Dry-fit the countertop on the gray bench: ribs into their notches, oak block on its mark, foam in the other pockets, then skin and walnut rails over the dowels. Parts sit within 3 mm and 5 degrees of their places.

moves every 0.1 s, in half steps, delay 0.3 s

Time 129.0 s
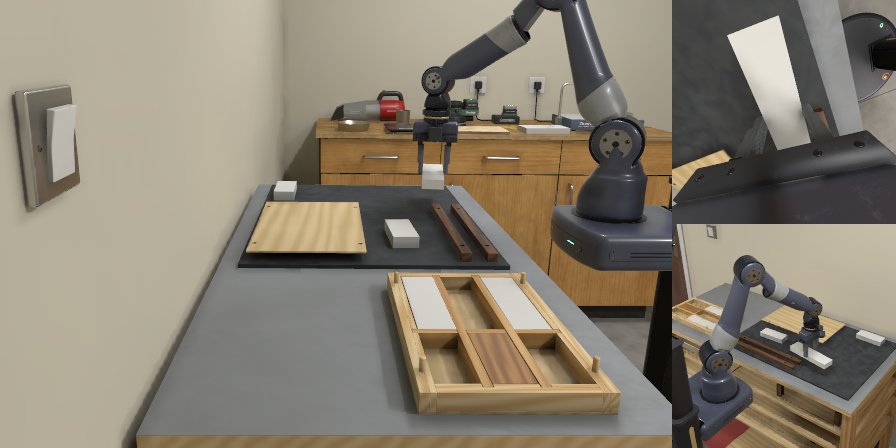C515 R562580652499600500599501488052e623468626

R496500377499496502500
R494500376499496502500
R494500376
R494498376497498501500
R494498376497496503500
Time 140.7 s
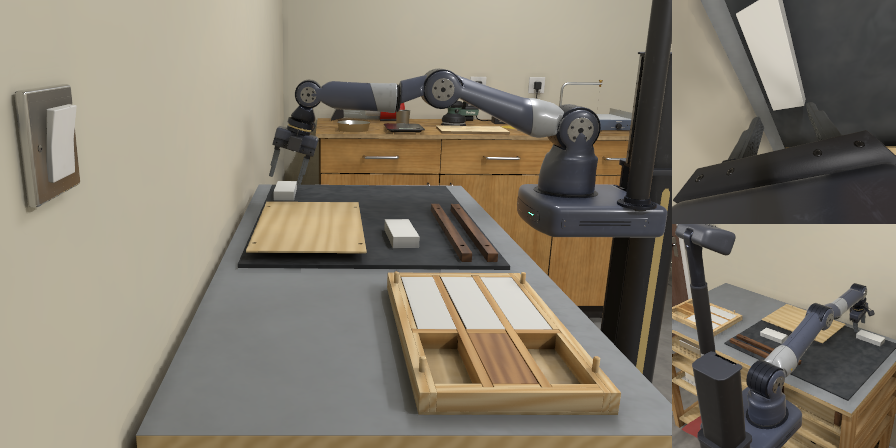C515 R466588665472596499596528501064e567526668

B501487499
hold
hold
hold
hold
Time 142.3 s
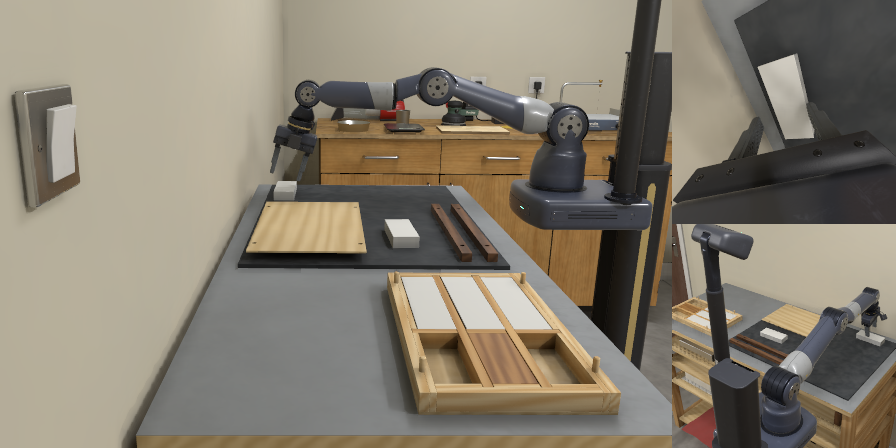C515 R465588681472596499596528501064e565525684

R502514501500498500500
R502528501
R502532501
R502526501
R504524501
R502522501
R502512501
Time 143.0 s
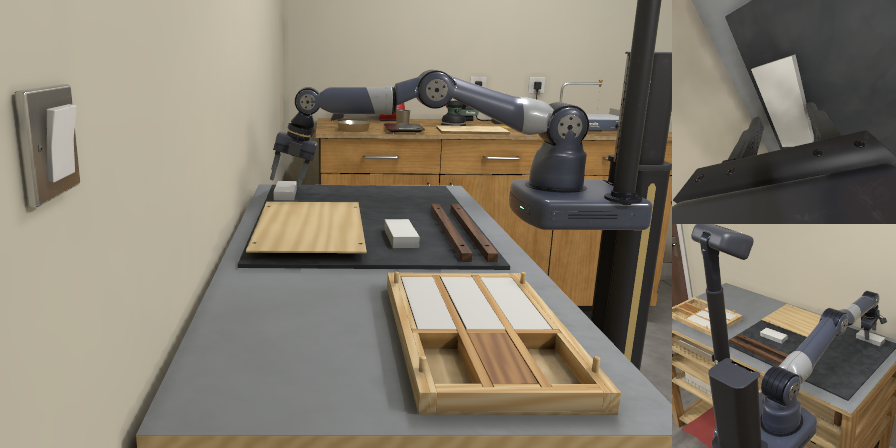C515 R464594681472596499596528502064e565527684

hold
hold
R502498501500500500488
hold
hold
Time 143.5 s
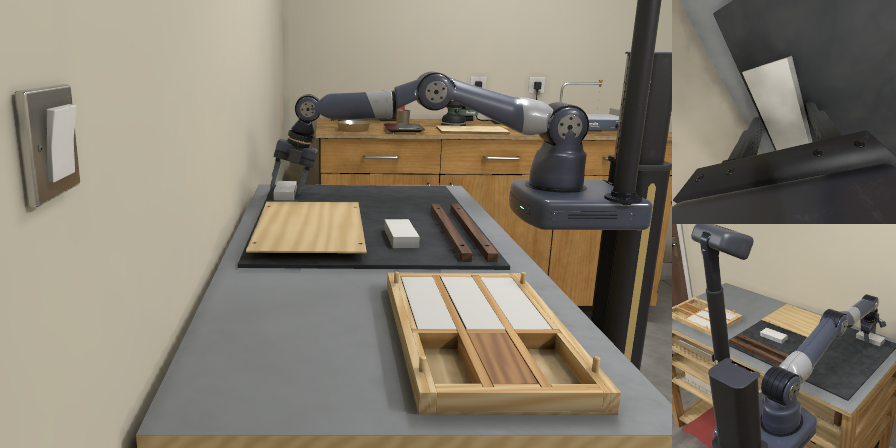C515 R465598681472596499596528502064e565528684

hold
hold
R502498501500500500496
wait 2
R525496503
R548494503
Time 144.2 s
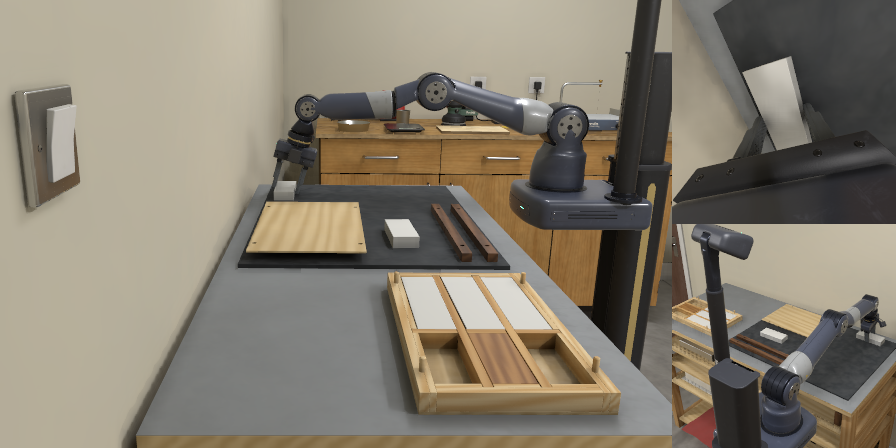C515 R465598681473596499596527502055e565529684

R569494504
R575498504
R569500504
R552502502498500499514
R529502502
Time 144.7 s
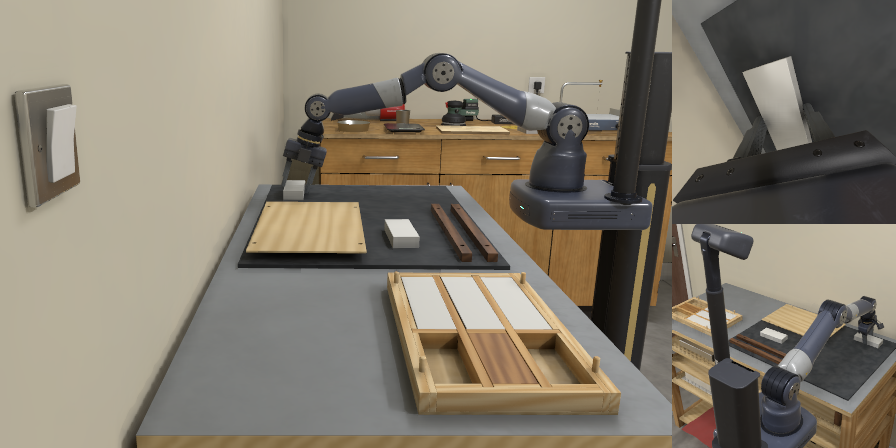C515 R473598681472596499596528502055e570513684

hold
R502498501
hold
hold
R502470501
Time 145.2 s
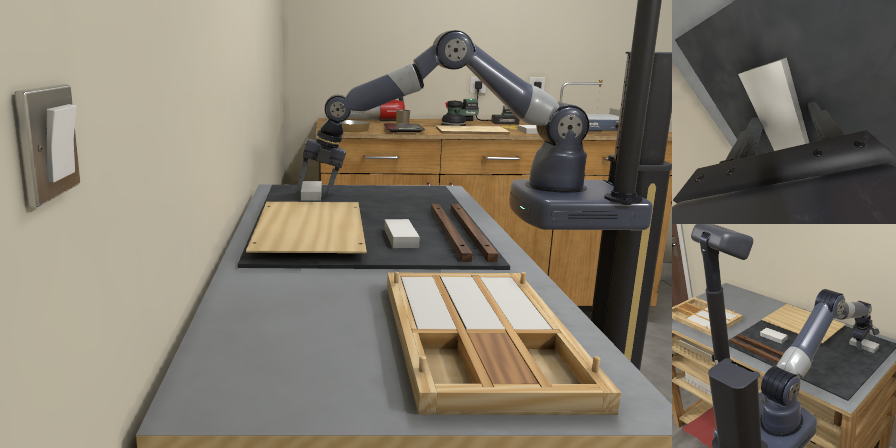C515 R484598682472596498596528502069e576502685

R502444501501500496497
R502438501501500481500
R500448500501500462496
R502478501501500462500
R504512499501500473500
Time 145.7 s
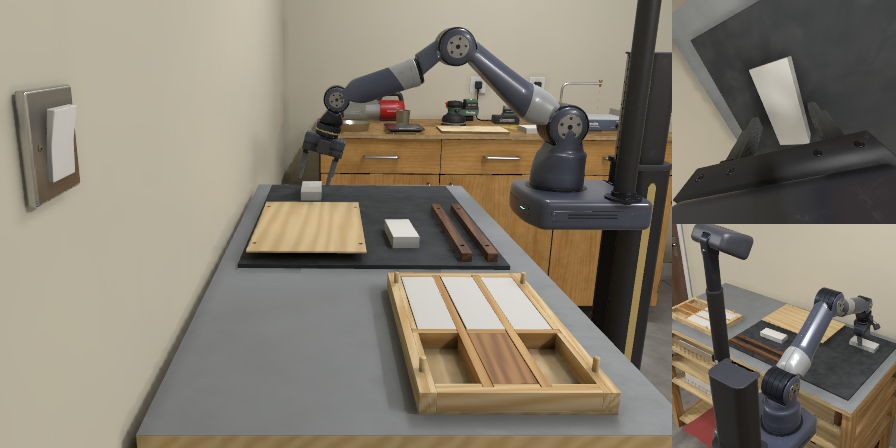C515 R484590681475597499597525502066e577500685

R504520501501500485500
hold
R504500501501500498500
hold
hold
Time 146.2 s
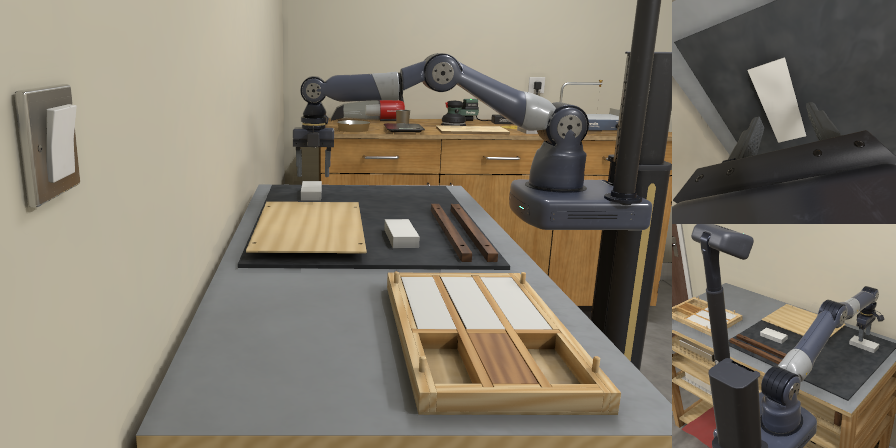C515 R484588681499600499600501502064e569516684

hold
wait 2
R497516501
R493532502
R493536502
R497528501
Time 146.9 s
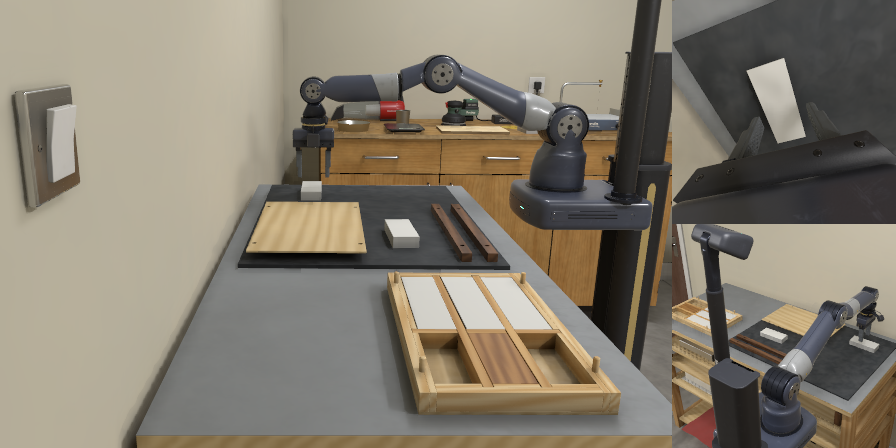C515 R484589681500600500600500502064e568517684

R502516501
hold
hold
R502496501499500502486
hold
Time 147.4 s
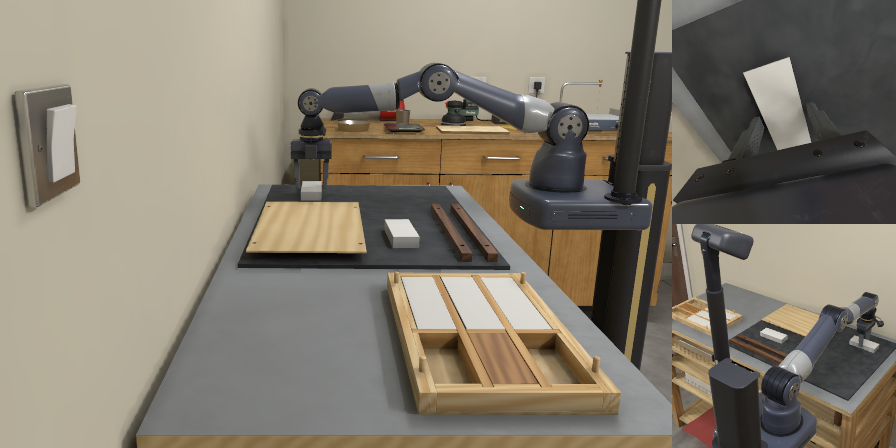C515 R483597681500600500600500502064e566523684

R502498501
hold
R502500501500500500495
hold
hold
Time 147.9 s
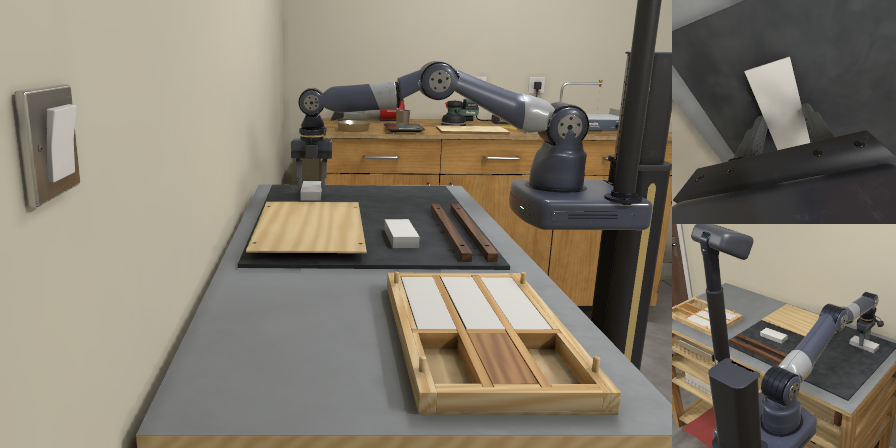C515 R483596681499600499600501502053e567522684

R502474501
R503446499
R508424490
R516420474
R532446441
R547480413501500503500
R553498396
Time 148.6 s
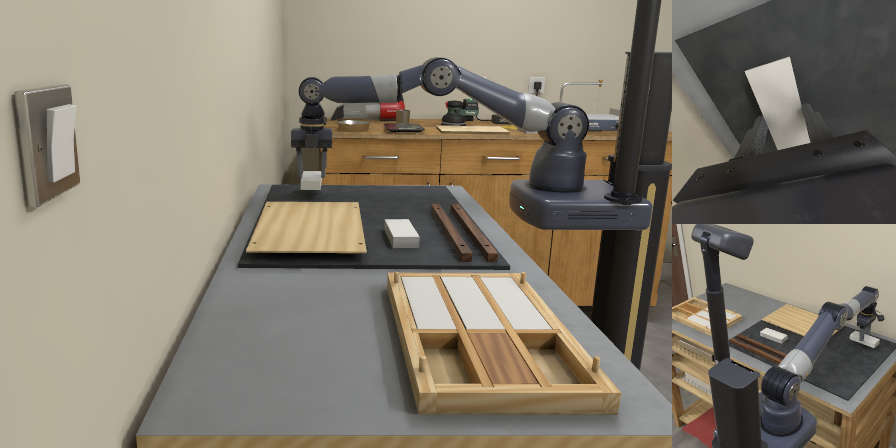C515 R483586680499600499600501502052e568518684

R556500395501500503500
R555500397501500503500
R555500397
R554500394501500503500
R553500396
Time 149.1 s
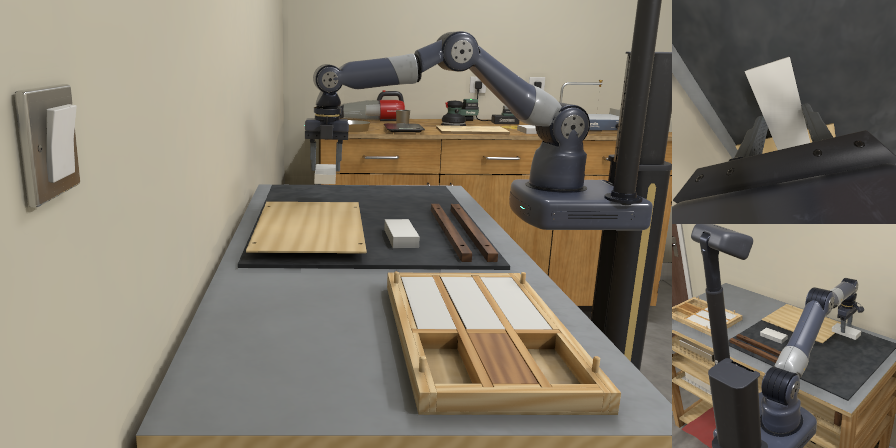C515 R495580657497600501600502502052e577502672

R556500395501500503500
R555502397
R556500395499500504500
R552500398499500504500
R553500396501500503500
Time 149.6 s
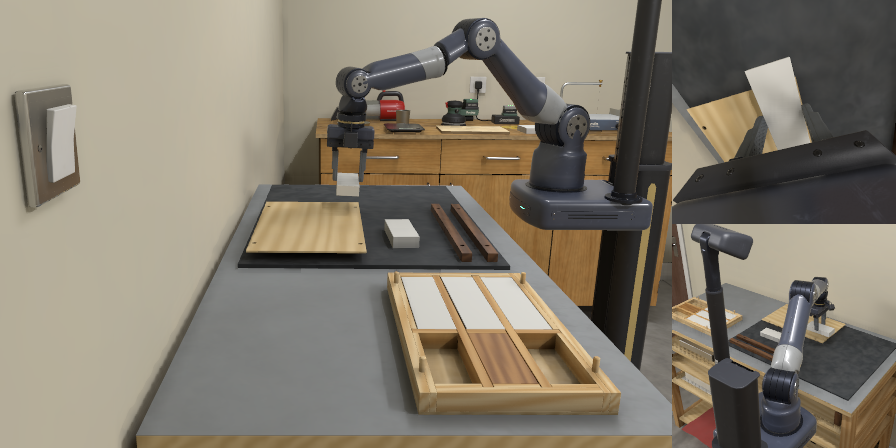C515 R509581628495600502600505502052e586495658

R555502397501500503500
R554500398
R552498406499500502500
R539500427501500503500
R527500448
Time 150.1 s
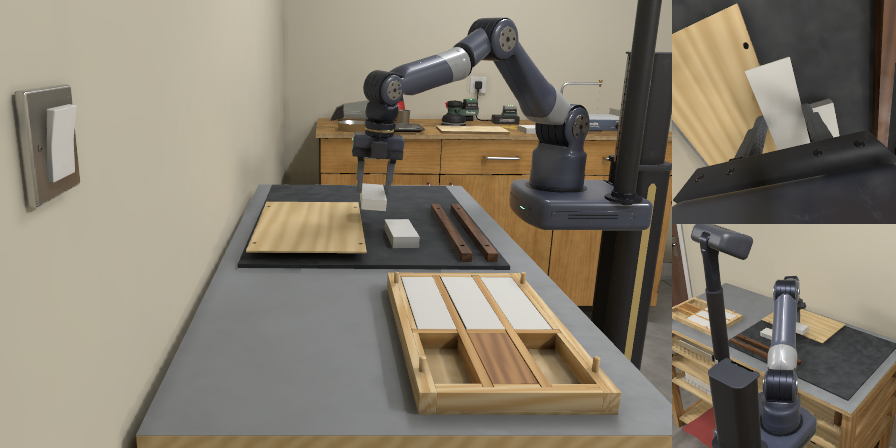C515 R523581599492600503600507502052e593496644

R513498475
R507498494
hold
hold
hold
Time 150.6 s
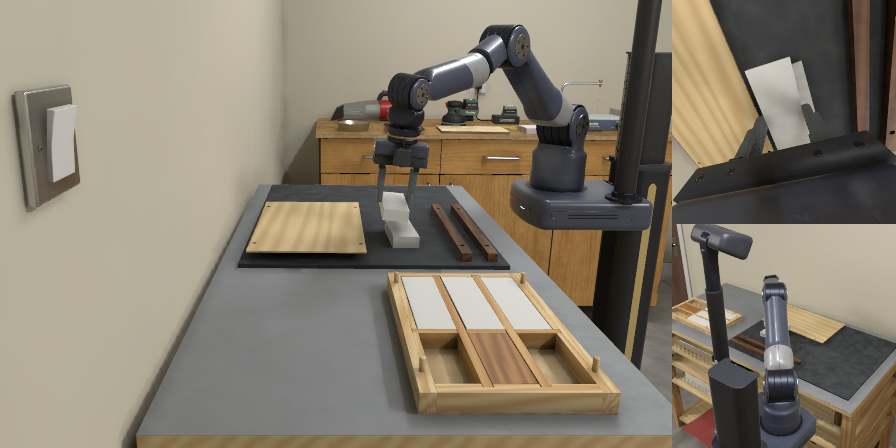C515 R532582581491600504600509502052e597500635

hold
R501498504
hold
hold
R501498503
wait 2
B500502500
B500507500
B500514500
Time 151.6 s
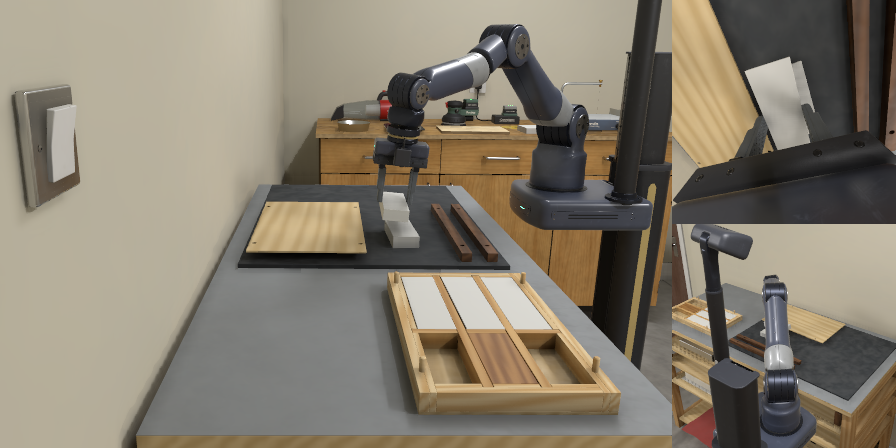C515 R532582581491600504600509502052e597499635

B499521500
B499529500
B499536500
B499542500
B499548500
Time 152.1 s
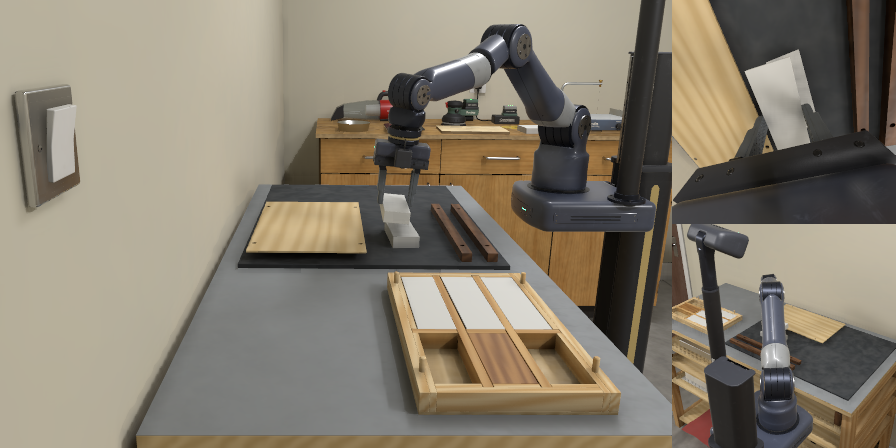C515 R532582576491600504600509502052e597500629

B499554500
B498558500
B498563500
B498566500
B498568500
